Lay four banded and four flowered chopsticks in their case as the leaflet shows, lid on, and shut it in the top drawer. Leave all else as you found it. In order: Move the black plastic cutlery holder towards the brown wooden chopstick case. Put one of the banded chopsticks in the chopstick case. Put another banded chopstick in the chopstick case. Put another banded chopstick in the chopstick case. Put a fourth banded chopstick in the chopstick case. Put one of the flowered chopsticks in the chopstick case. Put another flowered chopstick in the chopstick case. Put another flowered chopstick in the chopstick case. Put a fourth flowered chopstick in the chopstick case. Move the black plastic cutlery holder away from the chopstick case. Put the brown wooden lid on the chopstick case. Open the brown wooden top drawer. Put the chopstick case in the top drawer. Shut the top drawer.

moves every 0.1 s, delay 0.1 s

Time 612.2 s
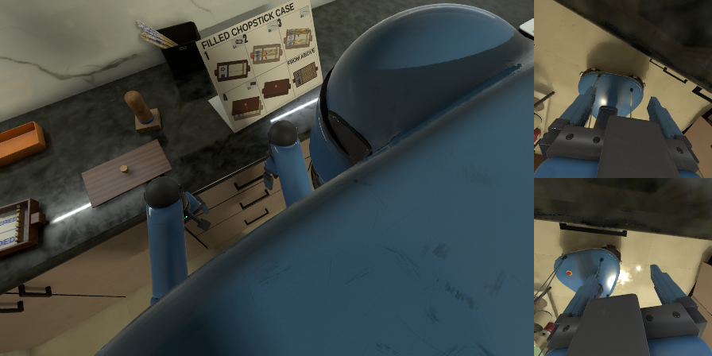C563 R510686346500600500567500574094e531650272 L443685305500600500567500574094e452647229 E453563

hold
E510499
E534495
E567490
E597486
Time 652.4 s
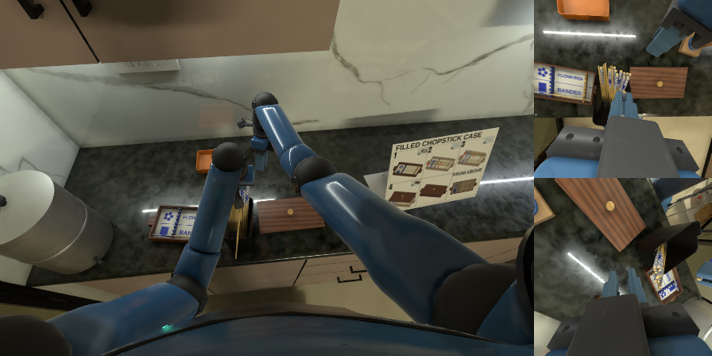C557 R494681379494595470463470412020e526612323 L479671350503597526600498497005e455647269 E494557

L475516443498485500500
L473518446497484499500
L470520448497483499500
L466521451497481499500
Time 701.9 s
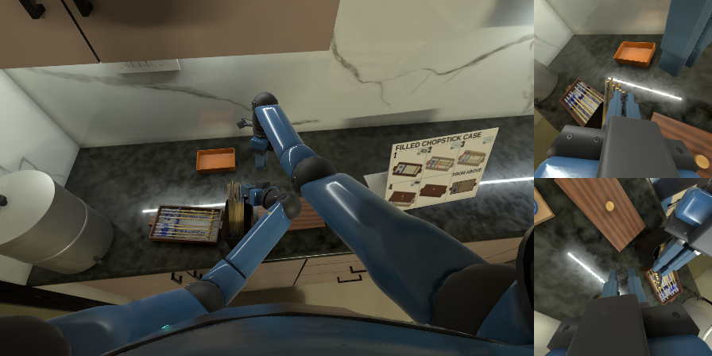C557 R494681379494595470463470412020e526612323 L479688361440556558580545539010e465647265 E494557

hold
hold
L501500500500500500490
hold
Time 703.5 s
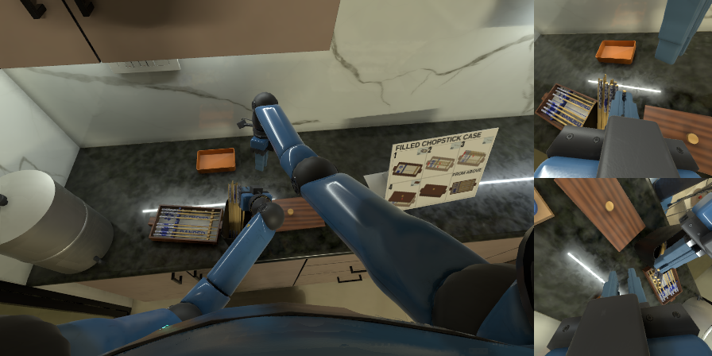C557 R494681379494595470463470412020e526612323 L481689360466563570593530518005e456651255 E494557

L507501499498514491500
L505502501497510494500
L503504504497506497510
L502503503497503498505
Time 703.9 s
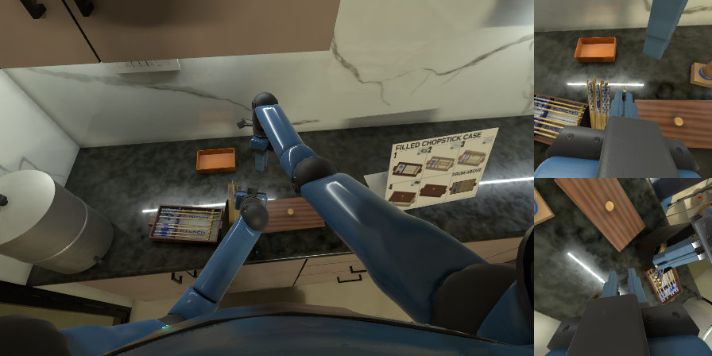C557 R494681379494595470463470412020e526612323 L483689360486568572598520500005e451652249 E494557

hold
hold
L500498499
L502490498
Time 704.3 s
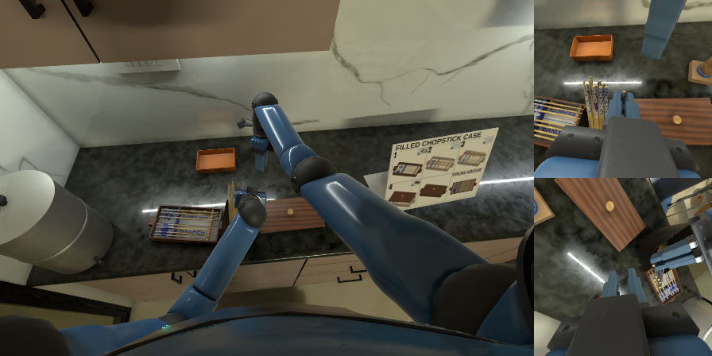C557 R494681379494595470463470412020e526612323 L484690360488569571598518498010e451652249 E494557

L503482497
L504479497
L504480497
L502488498
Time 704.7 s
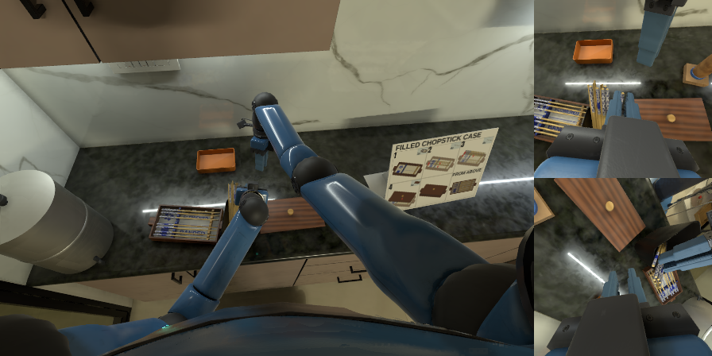C557 R494681379494595470463470412020e526612323 L485682359488569571598518498010e451652250 E494557

L501496499
hold
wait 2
L498501501501496503500
L496502503501491507500
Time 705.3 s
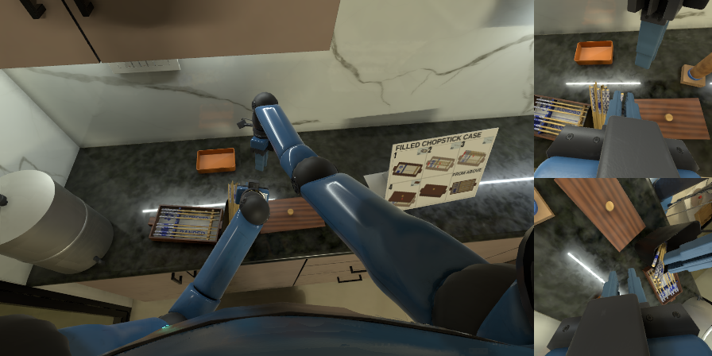C557 R494681379494595470463470412020e526612323 L486680359488569571598518499010e451652250 E494557

L495504504500486510500
L494505504500482512500
L493505503501480514500
L492505503501480514500
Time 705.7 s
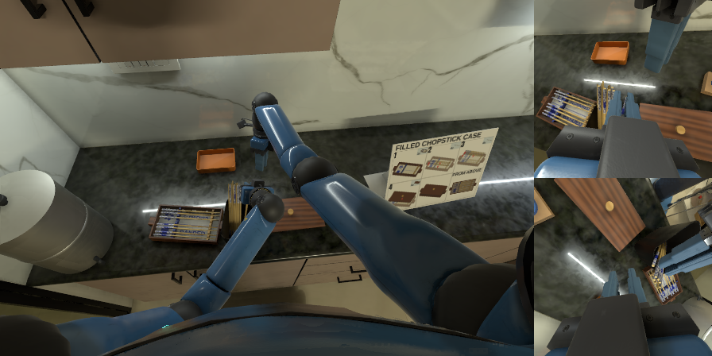C557 R494681379494595470463470412020e526612323 L483682361464565567593532518010e458650257 E494557

L491507503501483512500
L490509502501486510500
L490511501500492506500
L491511501
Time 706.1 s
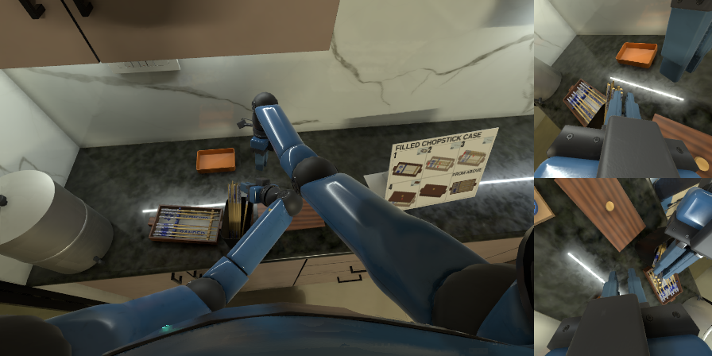C557 R494681379494595470463470412020e526612323 L479686362436555554577548542010e467646267 E494557

L493510500
L495508499500500500490
hold
L499502499
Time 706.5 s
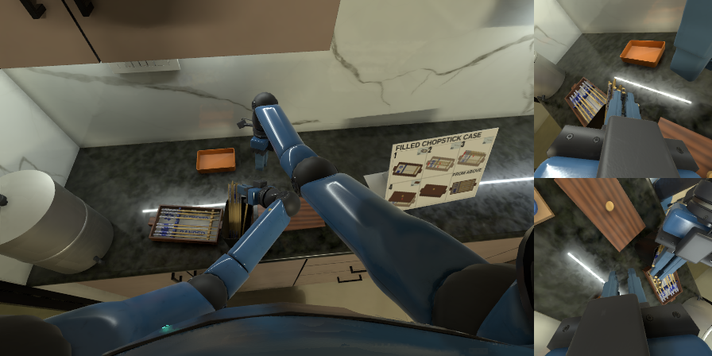C557 R494681379494595470463470412020e526612323 L476690362434554553575549544010e467646268 E494557

hold
hold
hold
hold
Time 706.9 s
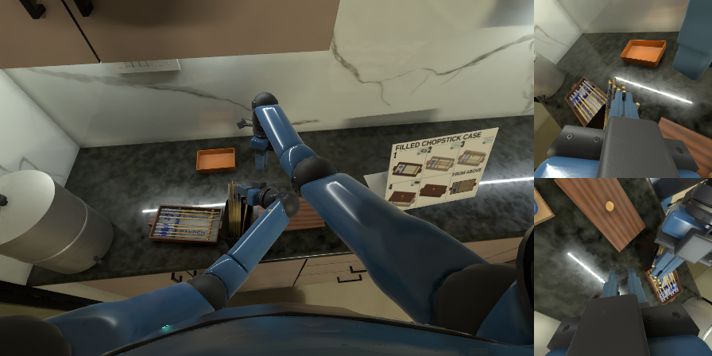C557 R494681379494595470463470412020e526612323 L476690362434554553575549544005e467646268 E494557

hold
L500496504500504495500
L501491509499509489500
L502484513499514485500
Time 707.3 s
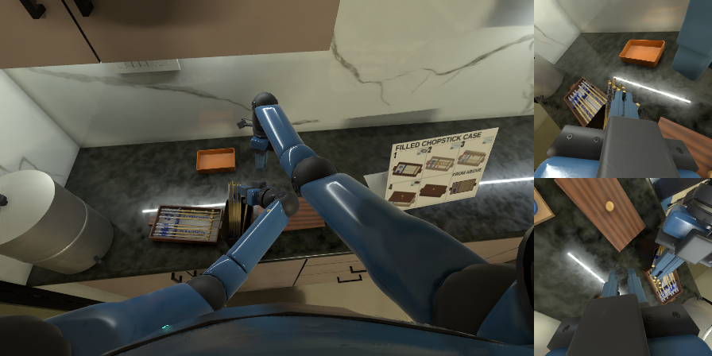C557 R494681379494595470463470412020e526612323 L476690363437556554578547542005e465646267 E494557

L502480514499517482500
L501477514495516480500
L501475513490515480500
L501475511485514481500
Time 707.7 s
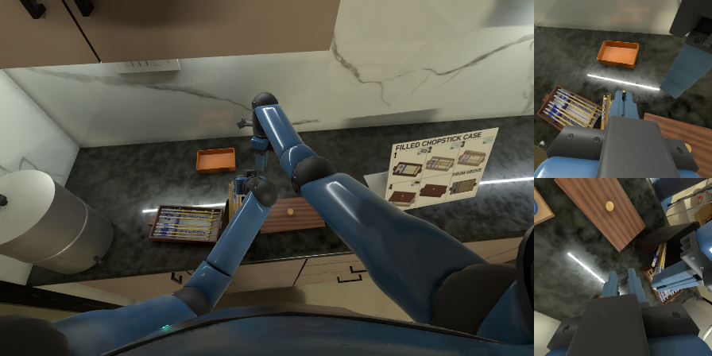C557 R494681379494595470463470412020e526612323 L477681369468571562595525520005e458649262 E494557

L500475509480512483500
L499476507475507488500
L496475506474502492500
L484464506487495494500
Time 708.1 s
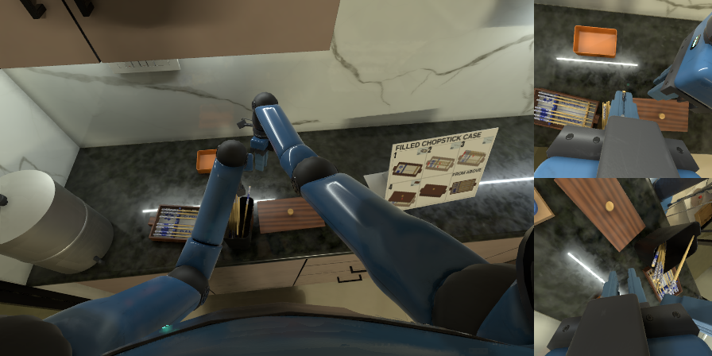C557 R494681379494595470463470412020e526612323 L476670373498591542600502500005e456645276 E494557

L470452506502487494500
L462449504510483494500
L457450503513481494500
L452457501512478493500
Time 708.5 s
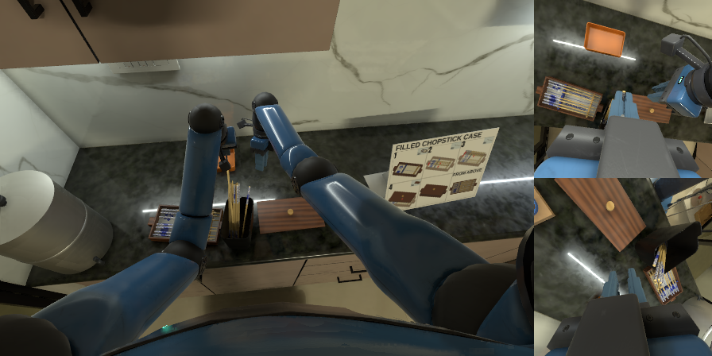C557 R494681379494595470463470412020e526612323 L465651375502592538598492515005e453640286 E494557

L447468499508475493500
L443486495503473493500
L441504490499472492500
L445523485495474492500
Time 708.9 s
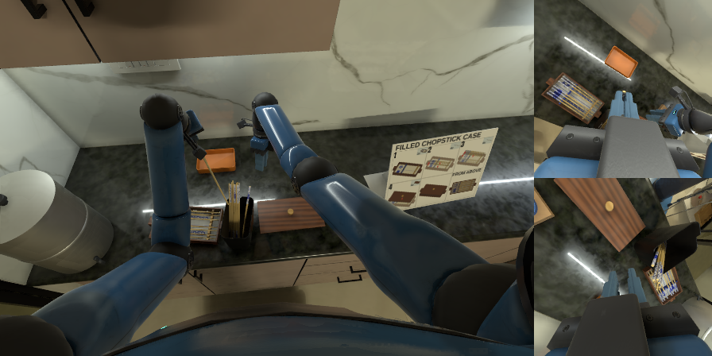C557 R494681379494595470463470412020e526612323 L441637375495587549585478548005e445640287 E494557

L451537481492476492500
L460546480488479492500
L467551480485482492500
L472553480485484492500
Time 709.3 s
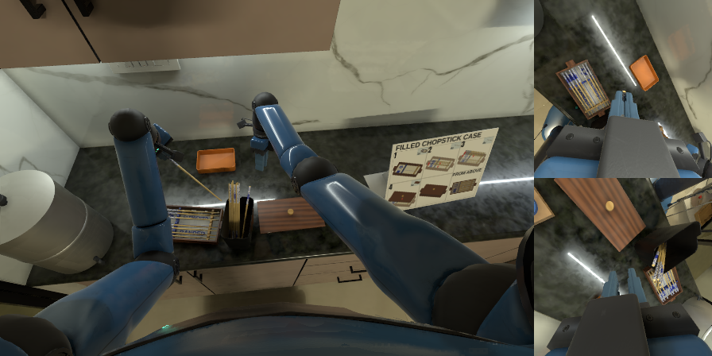C557 R494681379494595470463470412020e526612323 L419652367491593535558476578005e438643281 E494557

L475555481486485493500
L477557482489486495500
L480557483492487497500
L482557483495488498500
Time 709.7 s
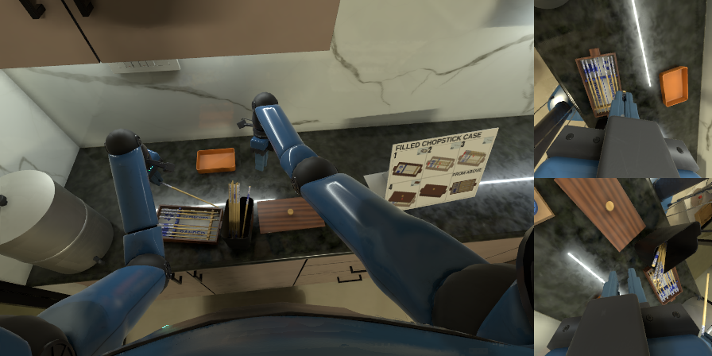C557 R494681379494595470463470412020e526612323 L408677358496599513535489593005e434644278 E494557

L483557484496488499500
L484557485496488500500
L486555486496488500500
L488545489497491500500
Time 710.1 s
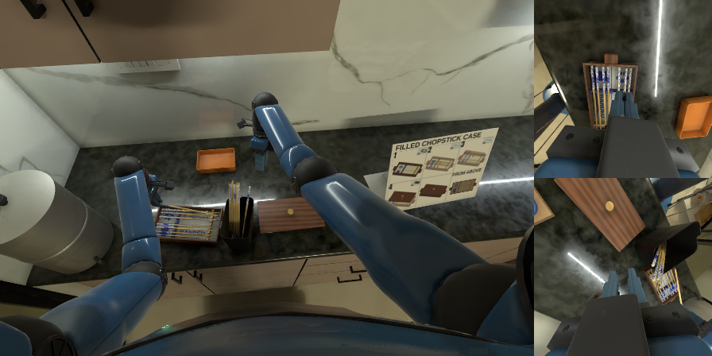C557 R494681379494595470463470412020e526612323 L400704351497600504516496599005e432645275 E494557

L492531493499494501500
L496515496500497501500
L499503498500499500500
hold
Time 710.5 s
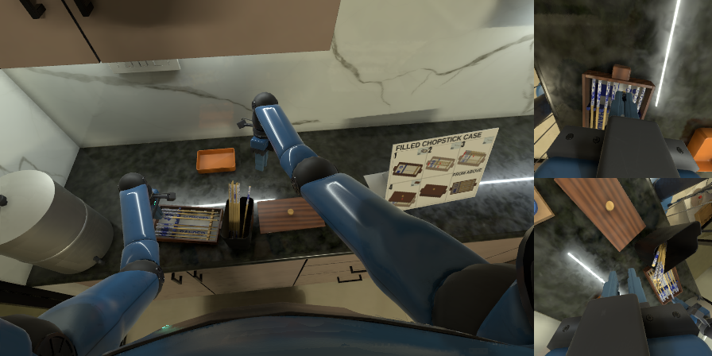C557 R494681379494595470463470412020e526612323 L396719347496600501506500600005e431644275 E494557

hold
hold
hold
hold
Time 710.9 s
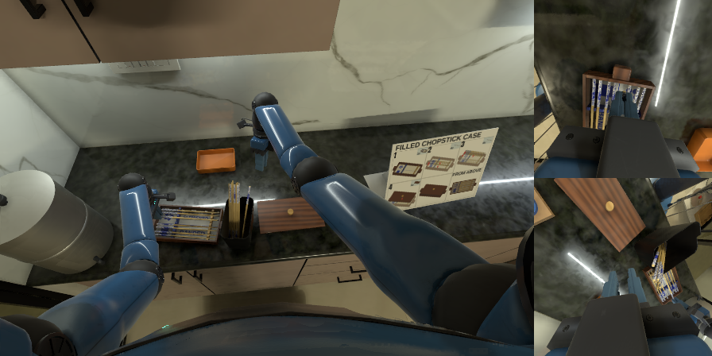C557 R494681379494595470463470412020e526612323 L396718347496600501506500600005e430644275 E494557

R491493496504498500520 L500509500
R482486491508496500500 L500517500
R474482485512495500500 L500516500
R468478480515493500500 L500512500500500501510
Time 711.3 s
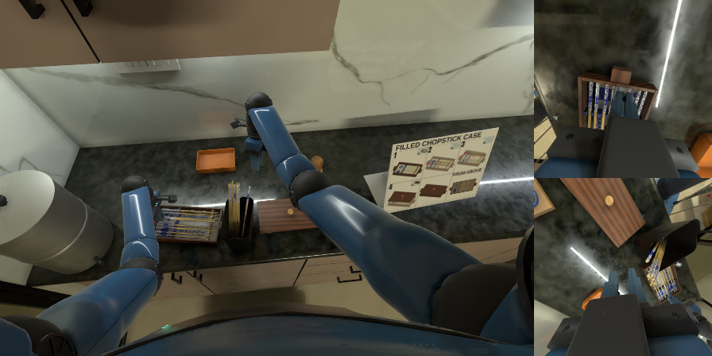C557 R489677377495597478467477408020e525618318 L396723347496600500506500600005e430644276 E494557

R467481470516492500500 L500507499500500500505
R468488461517491499500 L500501499500500500500
R474497453515490498500 L500491499
R481506448512491497500 L501479499500501500500
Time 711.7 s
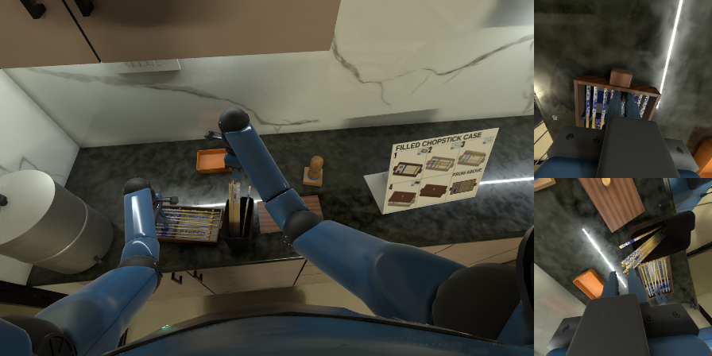C557 R475670362497600503479502402020e522632300 L396725347496600500506500600010e430643278 E494557

R489514446508492495500 L507472496501507501500
R495519445505493494500 L516470490502516502500
R499522446503494494500 L523471484503523503500
R501523449502495493500 L527473482503527503500
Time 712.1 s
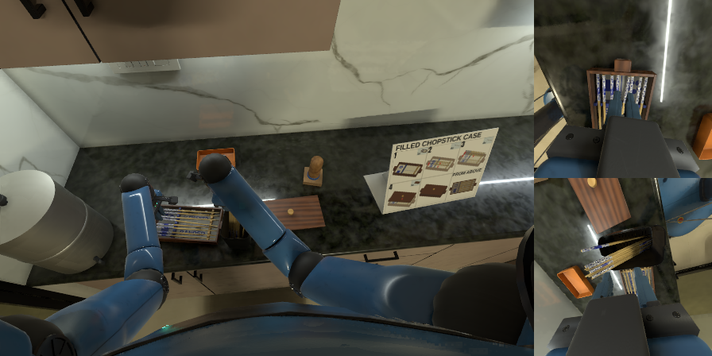C557 R471677338503599514491515401040e524643280 L401713345494600504522498597010e434646271 E494557

R501520458501496494500 L529474481503529504500
R500515469501497495500 L529475481503530504500
R500509482500498497500 L529476481503530503500
R500503494 L529475482503530503500
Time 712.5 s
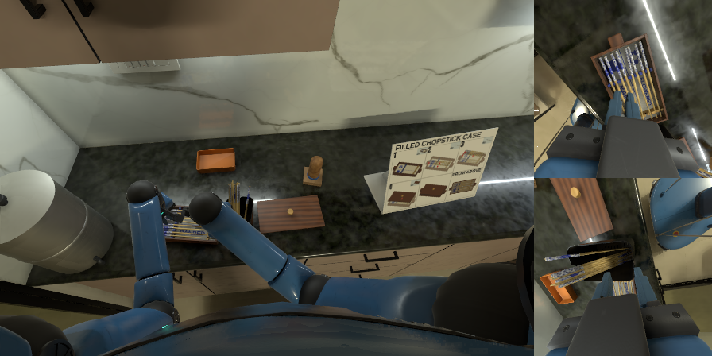C557 R471685322511598518498518402040e529648269 L413701337492599512562496578010e441651256 E494557

L530475482503530504500
L530475482503530504500
L529476482503529503500
L529476482503528503500
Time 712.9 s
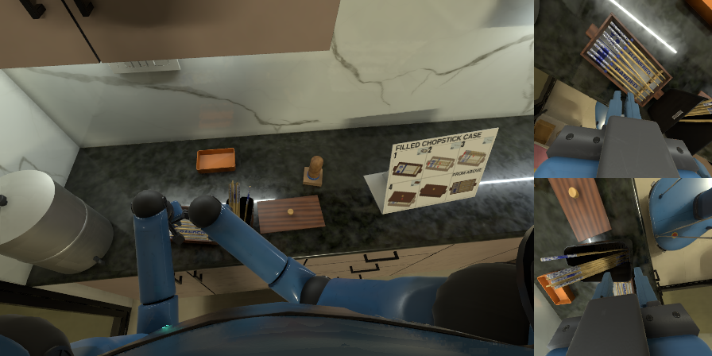C557 R471685321511598517499517401040e530648268 L426690328493598521590497543010e446652242 E494557

L524480485502524503500
L520484488502518502500
L514487492503511502500
hold
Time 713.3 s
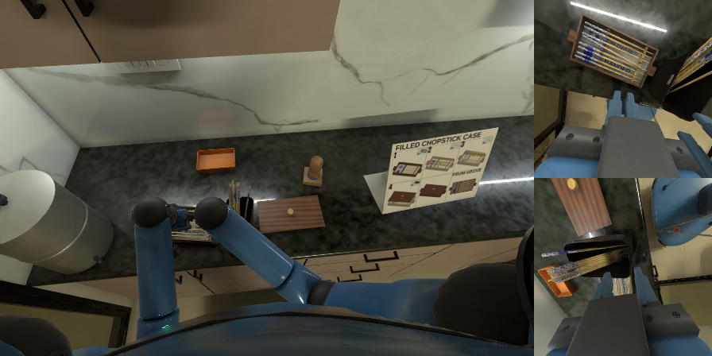C557 R471684321503598520502520402040e533649266 L435683323498597524599498514010e447652235 E494557

hold
hold
L493497503
L483500507
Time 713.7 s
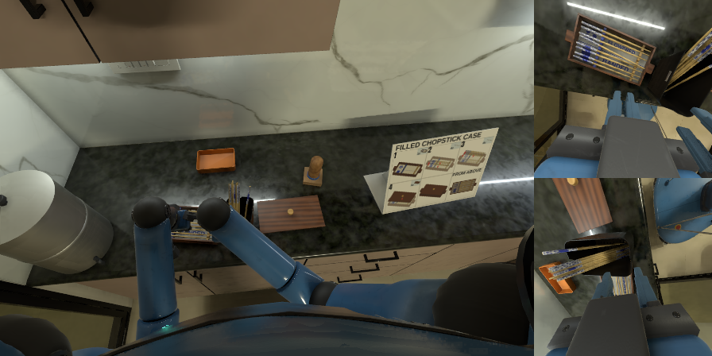C557 R471684321501598521501521402040e534649265 L435683323499597523599498512010e447652234 E494557

L475502510502500502500
L471505511501497501500
R501500500 L469508512500490500500
L467507512498483499500
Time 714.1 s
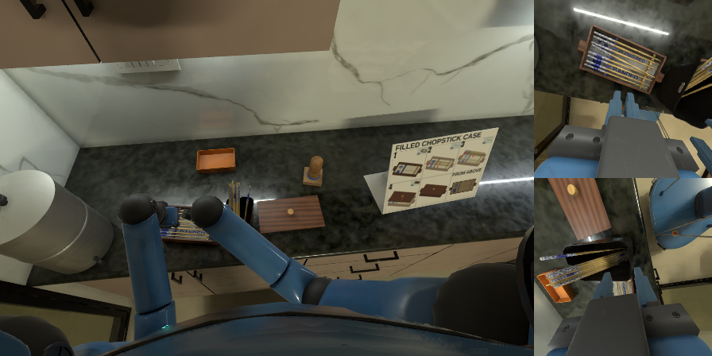C557 R471685321509598517499517402040e530648268 L424685327497597525599499515010e447652238 E494557

L467507510497478498500
L468507510497474497500
L468507510497473497500
L470506510496475498500
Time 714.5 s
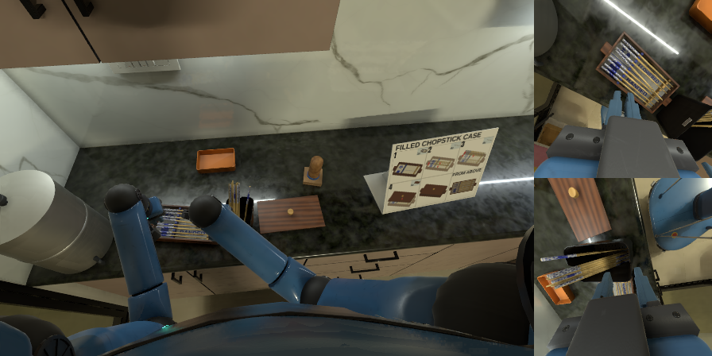C557 R471685321511598517499517401040e530648268 L409688332494598519587496549010e443652248 E494557

L475505508497480498500
L482503506498485498500
L491501503499492499500
hold
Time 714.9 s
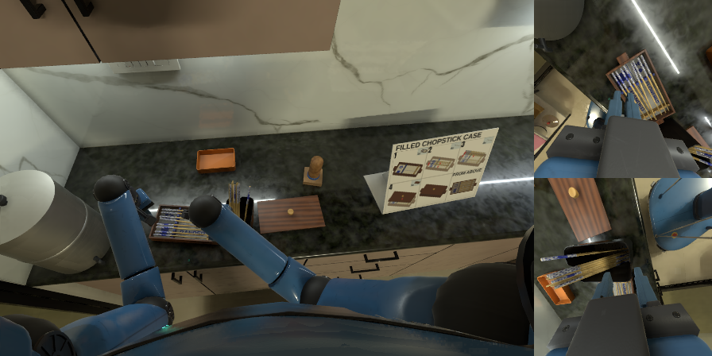C557 R472685321511598517499517401040e530648268 L399691335493599512570496571010e438651257 E494557

hold
L501499499500500501500
hold
hold
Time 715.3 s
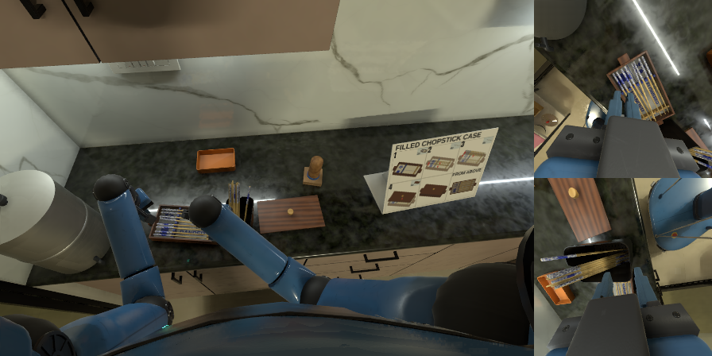C557 R471685321511598517499517401040e529648268 L399690335492599512570497572010e438650258 E494557

hold
R497510498497502496500
R496521496494504491500 L500500500
R497526496493504490500
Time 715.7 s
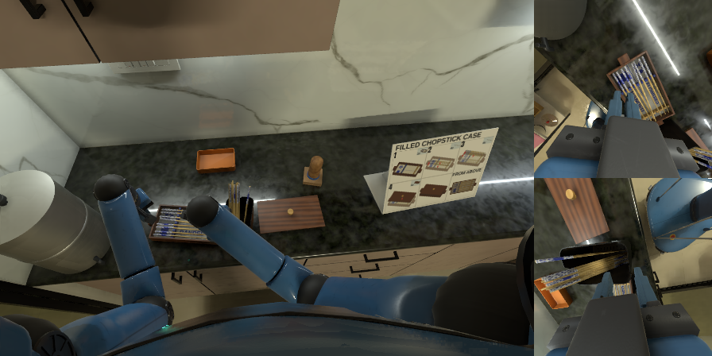C557 R471689320516598513497514401040e528647269 L399690335492599512570497572010e438650258 E494557

R498526497494503492500
R501525498496502495500
R504523500
R507521501
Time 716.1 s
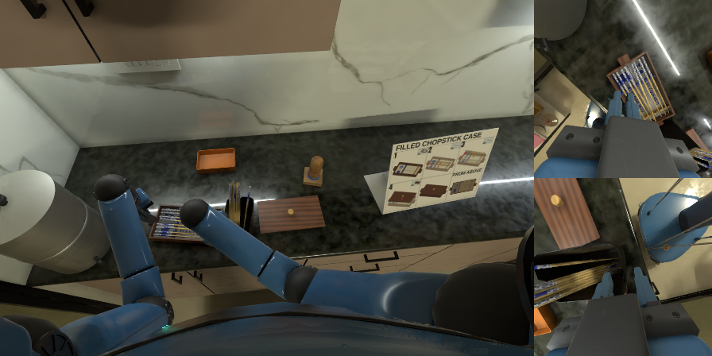C557 R471700319527596505494507400040e522644272 L399691335492599512570497572010e438650258 E494557

R506519500
R503511500
R501503500
hold
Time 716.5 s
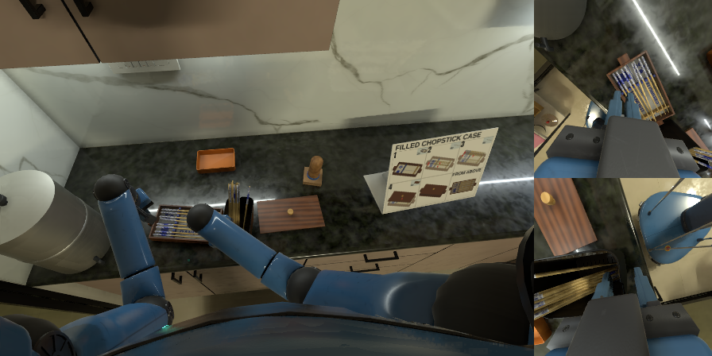C557 R472707320526596505494507400040e523645272 L399690335492599512570497572010e437650258 E494557

R500500500500500500460
hold
R500499500
hold
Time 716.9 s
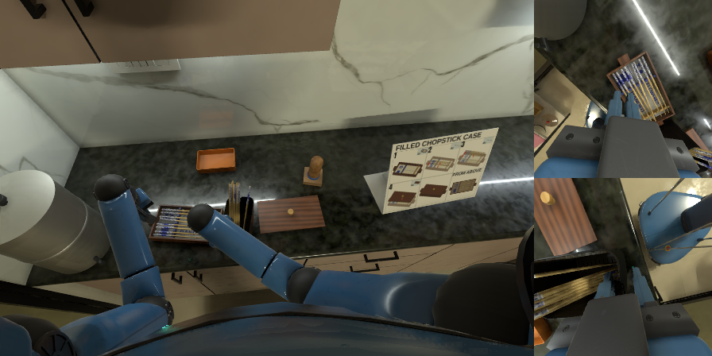C557 R473707320526596505494507400028e524645272 L399691335492599512570497572010e438650258 E494557

hold
hold
hold
hold
R500488500
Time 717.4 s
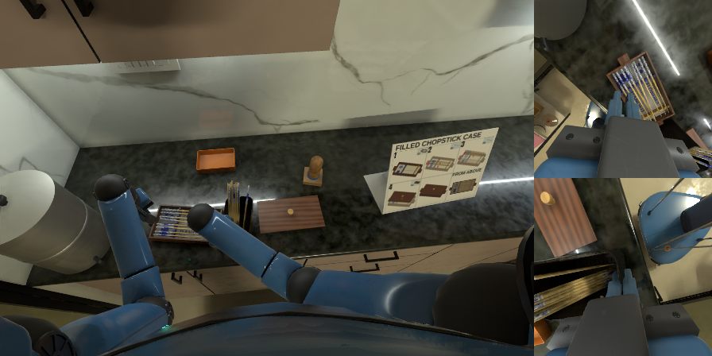C557 R473707320526596505494507400007e523645272 L399691335492599512570497572010e438650258 E494557

R501477501
R509474509
R519476518
R529483527500499500500
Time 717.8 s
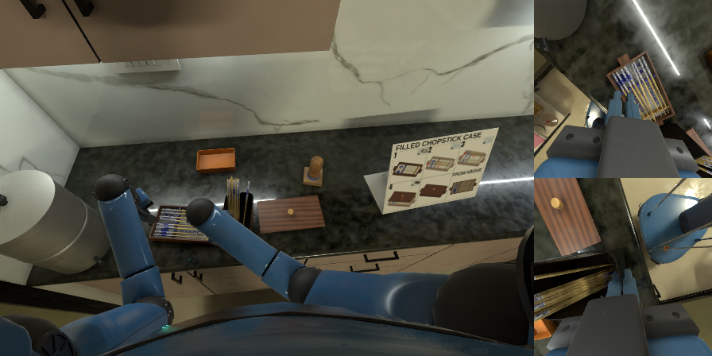C557 R474699321526596505494506400007e525645273 L399691335492599512570497572010e438650258 E494557

R537489534501498499500
R542492535501498499500
R544492532
R546491527501498499500
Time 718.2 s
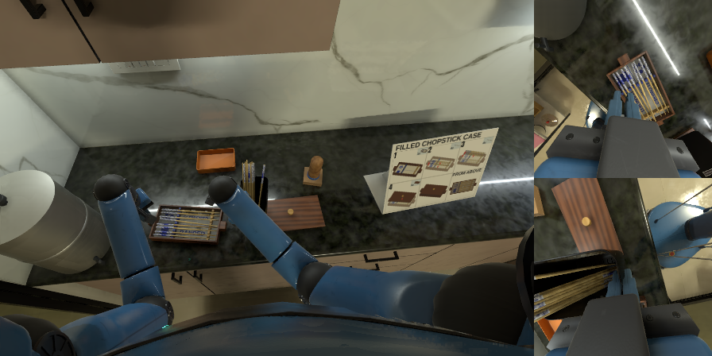C557 R489694335526596505497506400007e530646276 L399691335492599512570497572010e438650258 E494557

R548491523501497499500
R550492517501496500500
R551492512501496500500
R553493505501497499500
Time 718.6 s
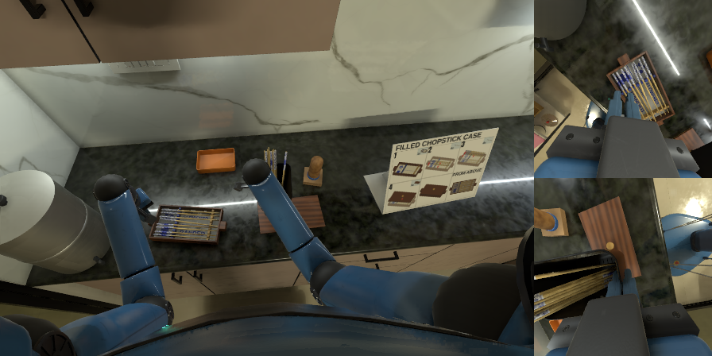C557 R511690346525597506501506400007e538648276 L399691335492599512570497572010e438650258 E494557

R553493498501497499500 L501500500500499500500
R553492492 L509506501500495499500
R552492487501499499500 L518512502499491498500
R551492483 L526518504498487498500
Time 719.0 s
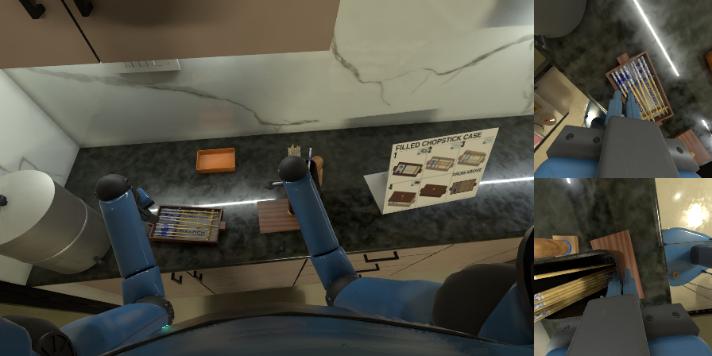C557 R535687346525597507505506400007e547651269 L400692335492599512567496574010e438651257 E494557

R550492480 L532522505498484497500
R548492478 L534524505498483497500
R548492476 L534524506498483497500
R547492475 L534523506498483497500
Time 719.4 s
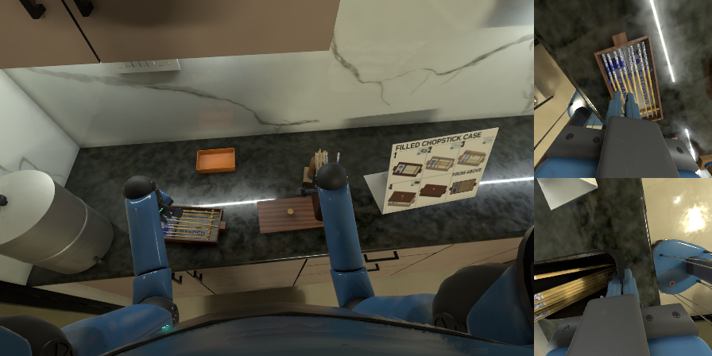C557 R557684338525597508506507400007e552652258 L414701338494600507548497588010e441651258 E494557

R546492473 L534524506498482497500
R545492472 L534524506499482497500
R543493473 L533522505499483497500
R536494478500499499500 L528518505499486497500
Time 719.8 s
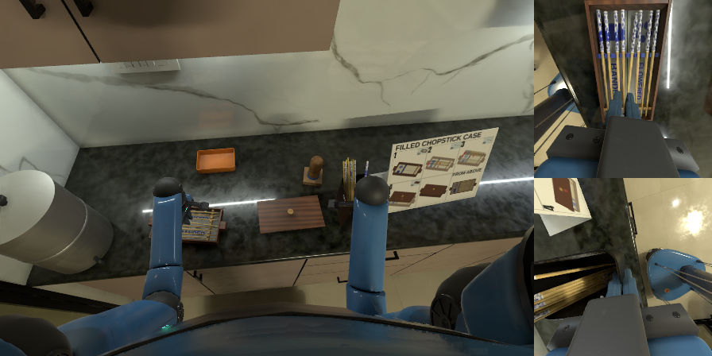C557 R578681326525597508506507400007e552652247 L429712341497600502522498597010e443650260 E494557

R526495484 L521514504499489497500
R513497492 L511508502499494498500
R503498498
hold
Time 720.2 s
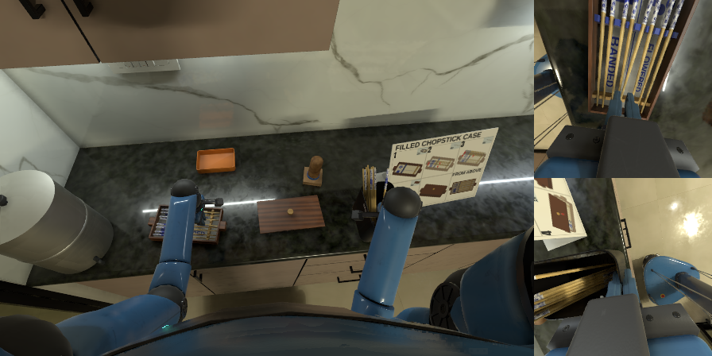C557 R590679319525596508507506400007e550652244 L438719342500600500506500600010e444650263 E494557

R499499500 L499500499
hold
hold
R500499500502500500500
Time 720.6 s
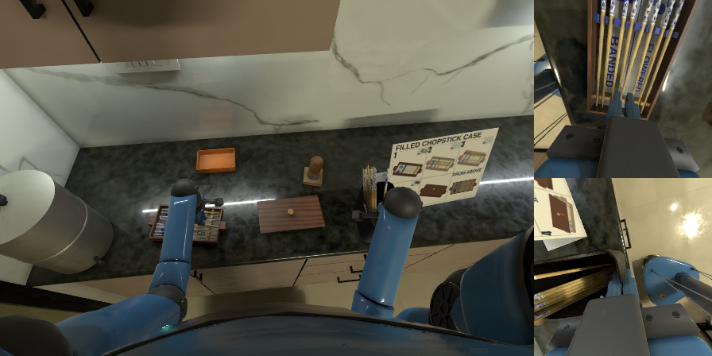C557 R590679319526596507507506400007e550652244 L439719342500600500506500600010e444650263 E494557

hold
hold
L500508501500500500507
L500515501
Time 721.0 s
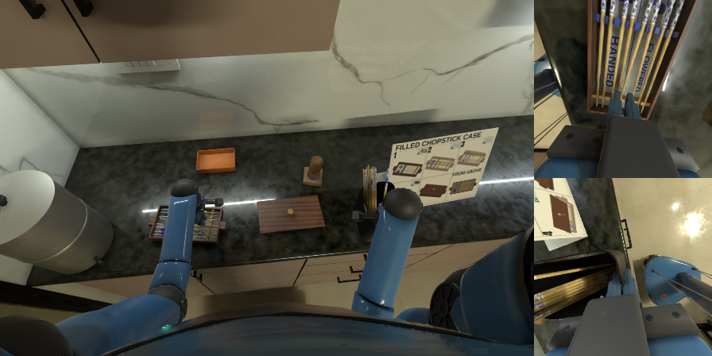C557 R590679319526596509507507400007e550652244 L438719342500600500506500600010e444650263 E494557

L500514501
L500510501
L500506501
L500503503
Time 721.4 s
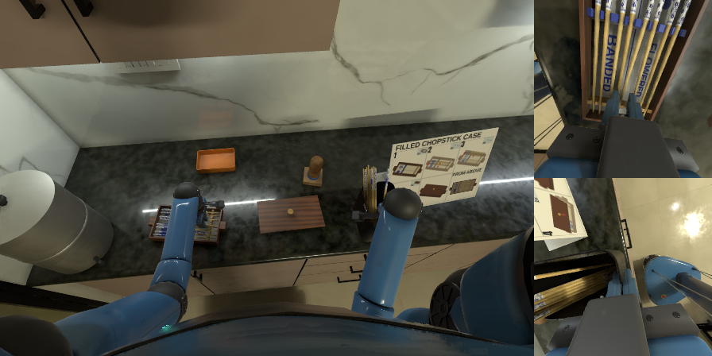C557 R590679319526596509507507400007e550652244 L439725343500600500506500600017e444649265 E494557

L500501505
R500499500 L500500506
L500500506
L500499506
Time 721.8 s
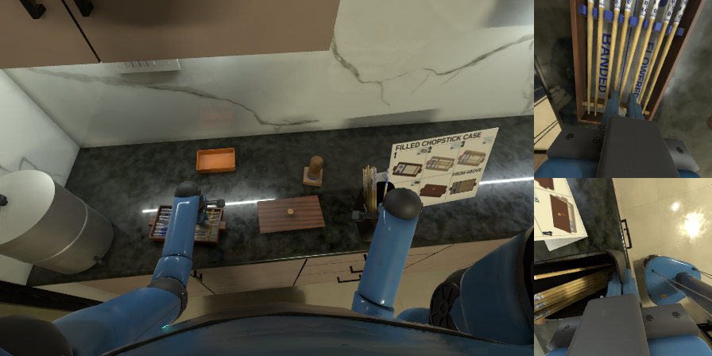C557 R590679319526596509507507400007e550652244 L439726345500600500506500600017e444648267 E494557

L500494504
L500487501
L498477496501504501500
L495468493502510502500
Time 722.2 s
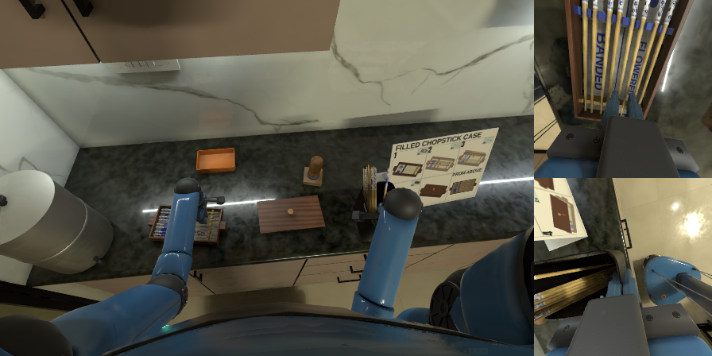C557 R590679319526596509507507400007e550652243 L439723346500600500506500600017e444648268 E494557

L490468487502519503500
L485471481503527504500
L483473479504531504500
L483473479504532505500
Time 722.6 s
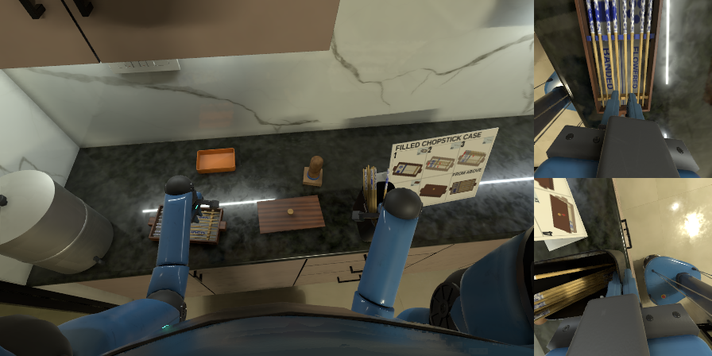C557 R590679319526596509507507400007e550652244 L434709341496600505533497594017e444651259 E494557

L484473479504532505500
L484473479504531505500
L484473479504531505500
L484473480504532505500
